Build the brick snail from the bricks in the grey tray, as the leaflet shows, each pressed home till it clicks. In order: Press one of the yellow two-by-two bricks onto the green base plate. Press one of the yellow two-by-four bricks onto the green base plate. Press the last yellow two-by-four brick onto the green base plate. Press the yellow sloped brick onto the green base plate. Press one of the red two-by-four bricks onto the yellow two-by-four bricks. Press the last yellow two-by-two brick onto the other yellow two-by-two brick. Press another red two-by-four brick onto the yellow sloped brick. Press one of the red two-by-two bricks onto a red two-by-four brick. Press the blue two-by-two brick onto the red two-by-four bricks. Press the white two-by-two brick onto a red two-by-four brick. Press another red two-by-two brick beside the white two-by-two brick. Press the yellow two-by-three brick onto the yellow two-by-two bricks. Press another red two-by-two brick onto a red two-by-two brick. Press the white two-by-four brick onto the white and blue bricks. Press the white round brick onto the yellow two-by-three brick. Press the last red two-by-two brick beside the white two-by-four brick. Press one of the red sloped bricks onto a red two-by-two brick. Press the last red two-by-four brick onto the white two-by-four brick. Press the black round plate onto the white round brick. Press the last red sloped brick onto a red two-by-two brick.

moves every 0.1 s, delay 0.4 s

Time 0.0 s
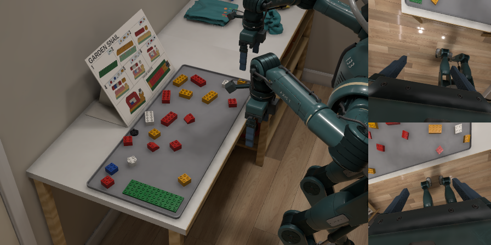C541 R556729599499600499546501589110e610692648 L552725503501600501546499589110e592680440

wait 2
L500500499
L500501498501499500500
L499501497502498500500
L499502496503497499500
L499503496503496499500
L499504496504496499500
L499504496504496498500e501515494
L499505497505496498500e499520494
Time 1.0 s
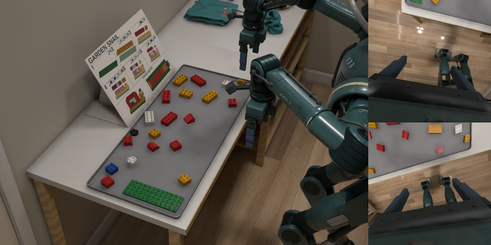C541 R556729599499600499546501589110e610692648 L551726502501600503544497590110e592683438

L498506498505496498500e498522494
L498507500505496498500e496522496
L498507502505497497500e493522498
L498507505505499497500e490523500
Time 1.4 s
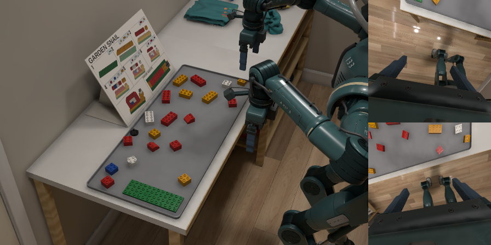C541 R556729599499600499546501589110e610692648 L551727500503600509539491592110e593690436

L498507508504500497500e487522502
L497506510503500498500e485520504
L497505512503501498500e482518506
L497504514502502498500e482516507
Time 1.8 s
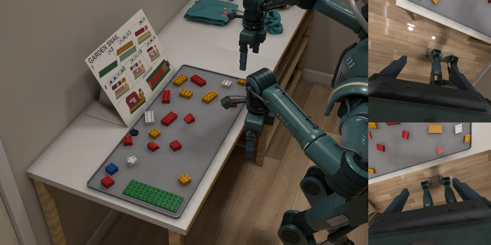C541 R556729599499600499546501589110e610692648 L550730501506598517534482592110e590699434

L496502515501503499500e480513510
L496501516499503499500e479510512
Re500498500 L497499516498503500500e479504513
Re500499499 L497497516497504501500e481499513
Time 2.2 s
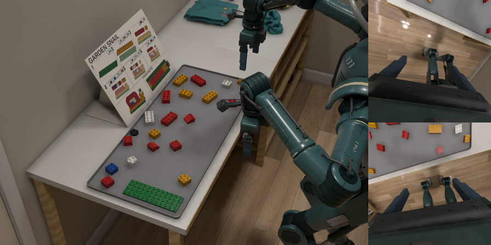C541 R556729599499600499546501589110e610692648 L549732506509597521534477591110e583707437

L496495515497504502500e483497514
L496494514496503502500e482494516
L497494512495503503500e484491515
L497493510494502503500e486490513
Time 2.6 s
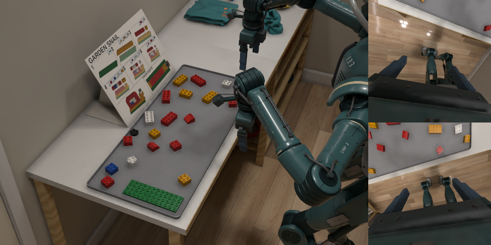C541 R556729599499600500546501589110e610692649 L547732512511598519538478590110e575709442

L497493508494502503500e488489512
L497493507495502504500e491489510
L497493505496501504500e494488508
L498494504496500503500e495489507
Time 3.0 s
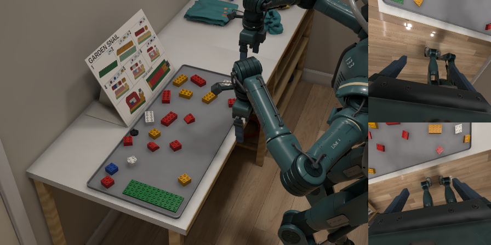C541 R556729599499600500546501589110e610692648 L546730517508599512543486589110e568706448

L498495503496500502500e496489506
L498496502497500502500
L498497501498500502500
hold
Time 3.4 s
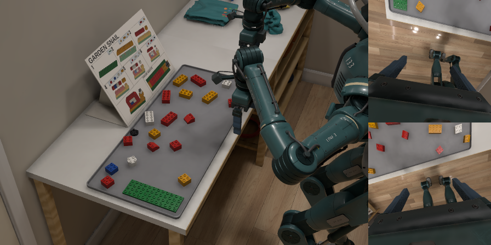C541 R556729599499600500546501589110e610692648 L545726520503600504545496589110e565701452

L500499500
hold
hold
hold
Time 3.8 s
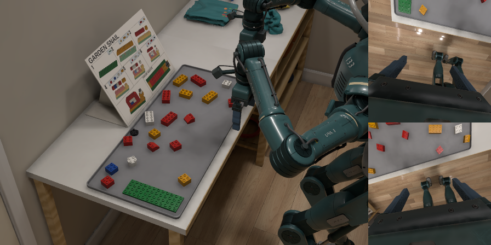C541 R556729599499600499546501589110e610692648 L544725521500600500545500589110e563699453

B501501501
B504505502
B508510504
B512514507
B515519510
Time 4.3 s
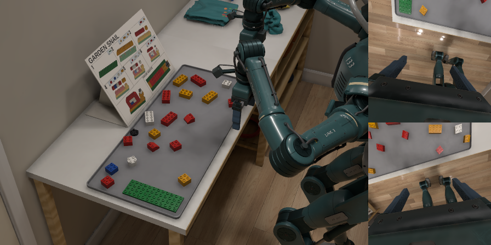C541 R555729599499600499546501589110e609692648 L544725521500600500545500589110e563699453

B519523512
B522527513
B524530515
B526534516
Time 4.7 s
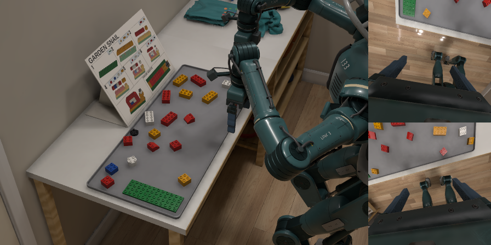C541 R547729593499600499544501590110e601692645 L537725515500600500543500590110e559699449

B528536517
B530537518
B531538519
B531538519
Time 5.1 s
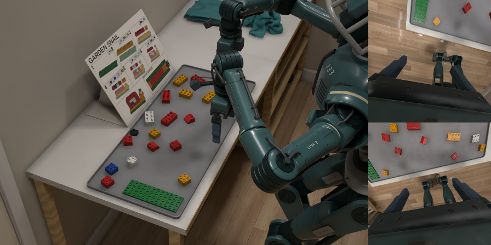C541 R532729583499600499540501592110e582692635 L525725504500600500540500592110e549699438

B531538519
B530538519
B529537518
B527534517
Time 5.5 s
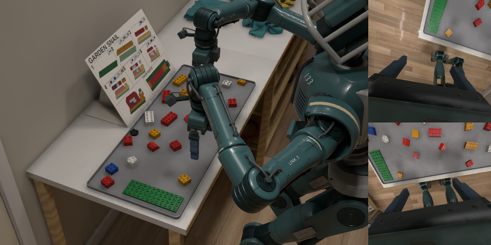C541 R509729565499600499534501594110e559692622 L507725486500600500534500594110e536699423

B525532516
B523529514
B520525512
B518521510
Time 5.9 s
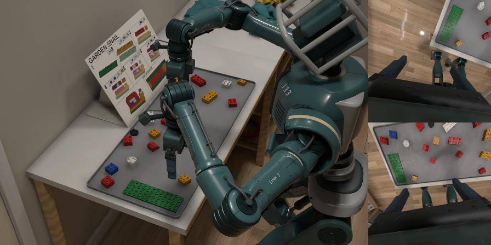C541 R490729549500600499529501596110e537692609 L493725470500600500529500596110e525699408

B514517509
B510512506
B506507504
hold
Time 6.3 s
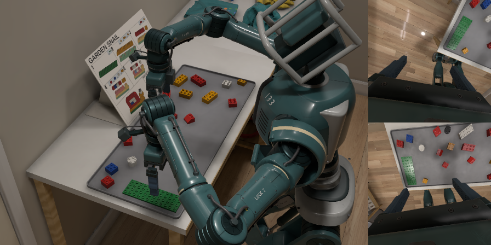C541 R478729538500600499526501597110e522692598 L483725459500600500526500597110e517699398

hold
hold
hold
hold
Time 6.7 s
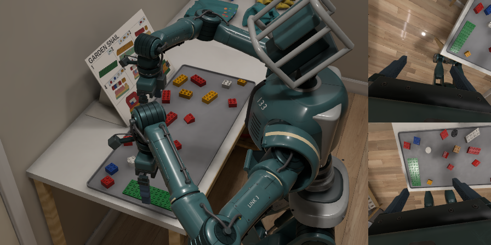C541 R475729534500600499525501597110e517692594 L481725455500600500524500597110e515699394

R502497512500505500460e507490510 L503498511500503500460
R504495527501512500460e513486521 L507496525500507500460
R507496543501518500460e517494532 L511501541499511500460
R508501552500522499460e522501540 L513510550499513500460
R508506557499525499460 L514518554500514500460
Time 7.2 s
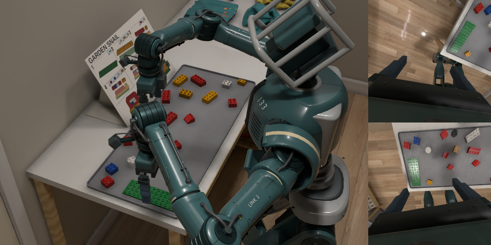C541 R476729536499600500527501596106e518690596 L482725457500600501526499597107e514699395

R508507558500525500463 L515521554500514500466
R509509557500525500500 L514525552500514500500
R509510556500525500500 L513530551500514500500
R508511556500524499500 L513534549501513501500e476503540
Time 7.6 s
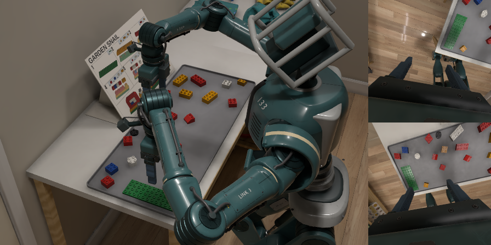C541 R478728554500600500551500586074e527689612 L486727474500600500540500591076e503695406

R508512556501524499500 L512537546501513501500
R508514556501525500500 L511541543500512500500
R508515556500525500500 L510546540500511500500
R508517556500524500500e531508519 L508550535501509500500
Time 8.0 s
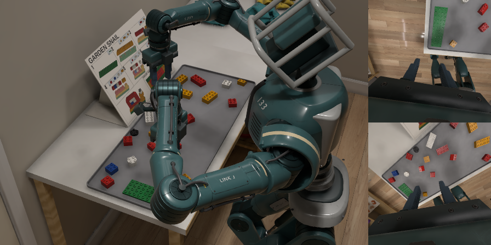C541 R483733581500600499582500558042e540693627 L494741498500600499560500580046e491695423

R508518555501524500500 L507553530501508500500
R508518554501524500500 L505556522500506501500
R508521554500524500500e513507508 L503556515500505501500e497528520
R508524554500523500500e521511509 L501547508e499521510
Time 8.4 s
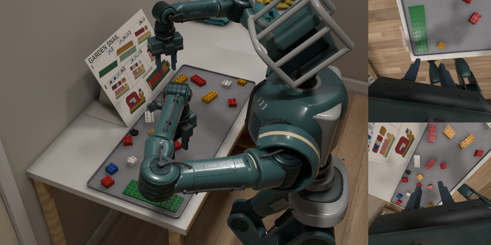C541 R486739602500600499596500529042e553698636 L498757514500600499571500570046e484702441

R508525553500522501500e518512508 L500533503e500516505
R508529552500523500500 L499517501
R507532550501522500500 L499506500
R507537548501521500500
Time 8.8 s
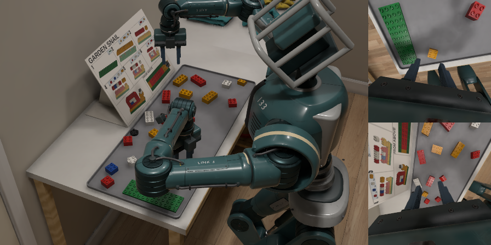C541 R489748628500600500599500490042e562702641 L501782523500600500577500564046e482714450

R506541544500519500500
R505548538500517500500
R504551530501513501500
R503545519501508501500
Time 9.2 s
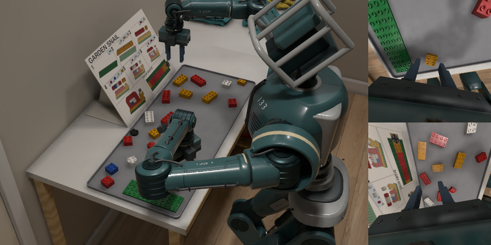C541 R492760647500600500593500462042e567707643 L501786523500600500577500564046e482716451

R500533508
R499518501500501500500 L500500500
hold
hold
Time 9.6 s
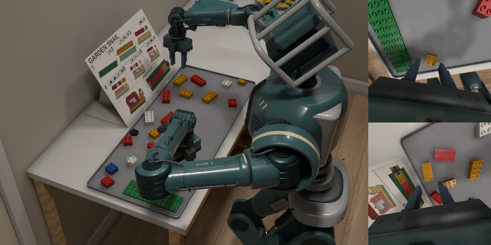C541 R495780662500600500581500442042e566714642 L501786523500600500577500564046e482716451

hold
hold
L503507500500501500500
L505513500500502500500
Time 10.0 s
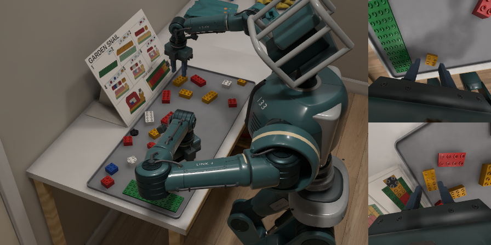C541 R495787663500600500580500441042e565715642 L501786523500600500577500564046e482716451

L504515499500502500500
L502515499
L501513500
L500511500
L500506500
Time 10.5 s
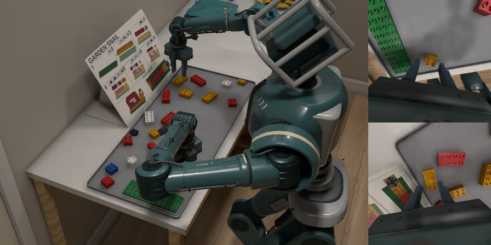C541 R495787663500600500580500441042e565715642 L502790523500600500578500562046e482719451

L500502500
hold
L500500500500500500473
L500501500
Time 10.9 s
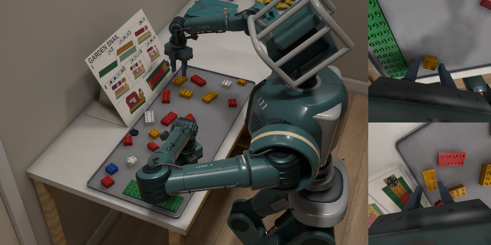C541 R495787663500600500580500441042e565715642 L502795523500600500578500562046e482721452

hold
hold
hold
hold
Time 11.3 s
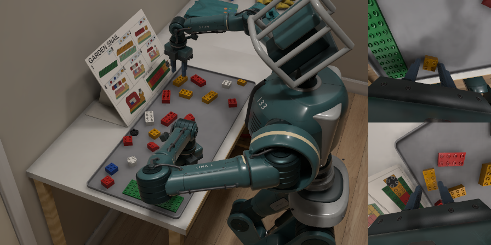C541 R495787663500600500580500441042e565715642 L502795523500600500578500562037e482721452

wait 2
L494489499500498500500
L486478498500495500500
L470474495500490500500
L455479492500485500500
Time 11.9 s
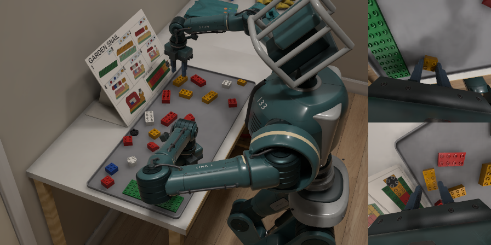C541 R495787663500600500580500441042e565715642 L502795523500600500578500562030e482721452

L445485490500483499500e501488486
L443491489500482500500
L443497489500482501500
L447503490500483501500
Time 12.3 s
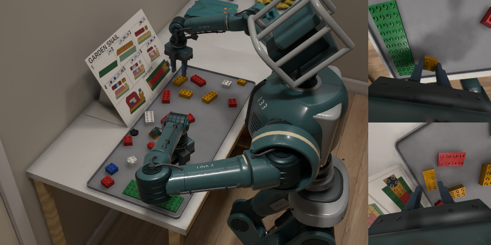C541 R495787663500600500580500441042e565715642 L488785520500600500567500574030e482716447

L458509492500487501500
L473512495500491501500
L488509498
hold
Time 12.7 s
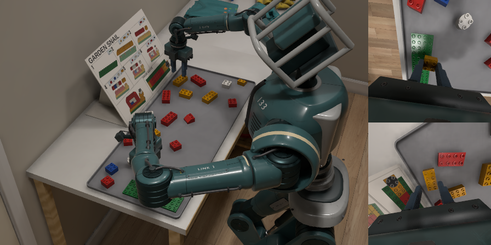C541 R495787663500600500580500441042e565715642 L464785516500600500546500589030e483715444

hold
hold
L500506502
L500511504501501499500
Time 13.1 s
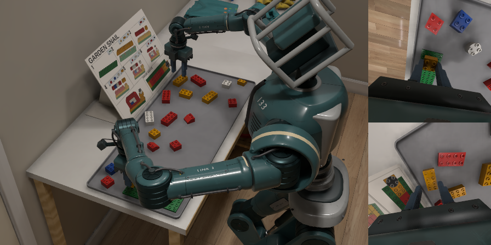C541 R495787663500600500580500441042e565715642 L459788515500600500541500591030e483717445

L499512503
L498508502
L498505501
L499504501
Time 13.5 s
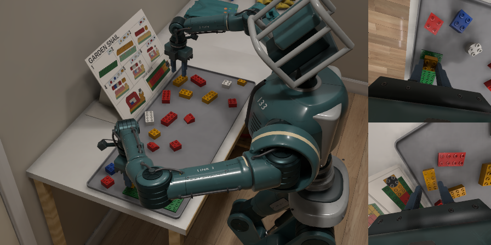C541 R495787663500600500580500441042e565715642 L459791516501600500542499591030e483718446

L500504500
L500504500
L500505500
L500507500
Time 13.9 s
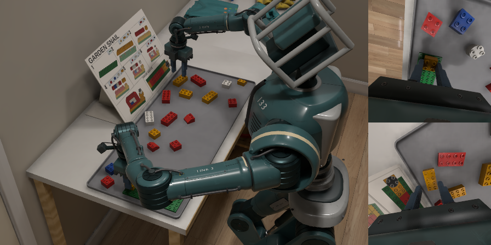C541 R495787663500600500580500441042e565715642 L459793517501600500542499591030e483720447

L500510500
L500513500e500503502
L500517500500501500500
L500520499
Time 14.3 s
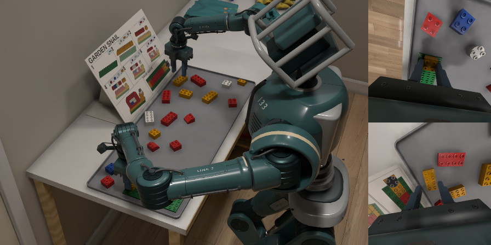C541 R495786663500600500580500441042e565715642 L459793517500600500542500591030e483720447

hold
L500521499
hold
hold
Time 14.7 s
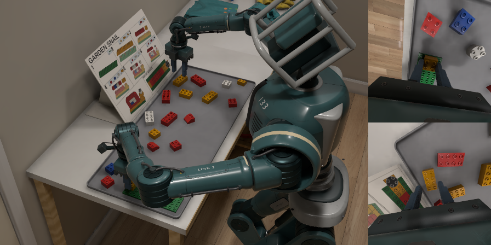C541 R495786663500600500580500441042e565715642 L459793517500600500542500591030e483720448

L501509499
L502499499
L502497499
L501497500
L499500500
L498503501
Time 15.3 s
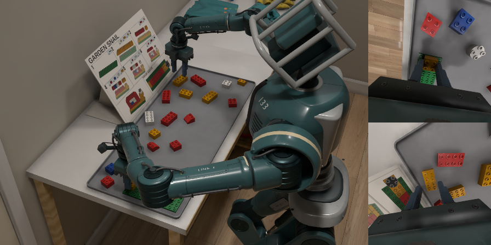C541 R495787663500600500580500441042e565716642 L459793517500600500543500590030e483720447

L499504501
L500503500
L500504500
L500505500
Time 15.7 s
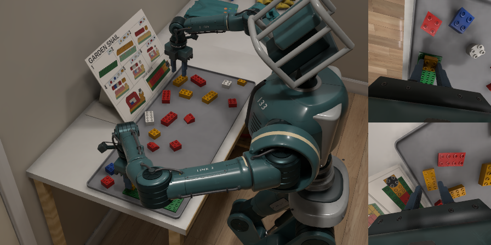C541 R495786663500600500580500441042e565715642 L459793517500600500543500590030e483720447

L500508500
L500511500
L500514500
L500516500
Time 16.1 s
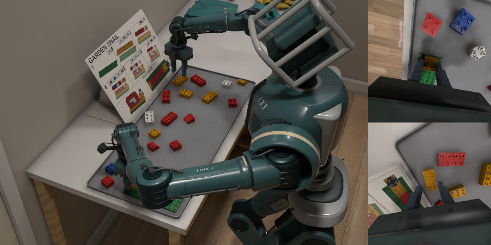C541 R495786663500600500580500441042e565715642 L459793517500600500543500590030e483720447

hold
hold
R501514501 L500510500
R503524501500501500500 L500505500500500500507
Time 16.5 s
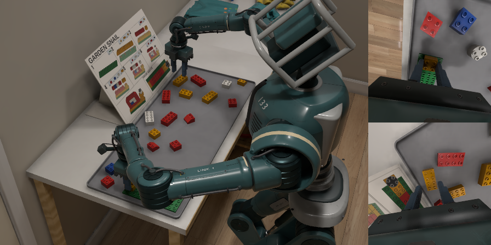C541 R495786663500600500580500441042e565715642 L459794517500600500543500590030e483721447

R503523500 L500503500
R501514500 L500502500
R500507500
hold
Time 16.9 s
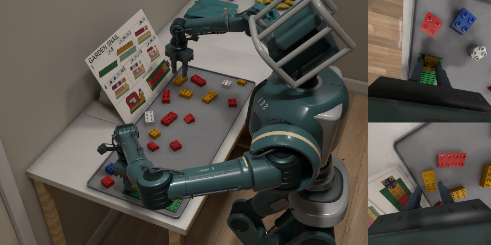C541 R496793663500600500580500440042e565717642 L459794517500600500543500590031e483721447

hold
R500500500501500500477 L500502500500500500510
hold
R500501500500500500500 L500501500
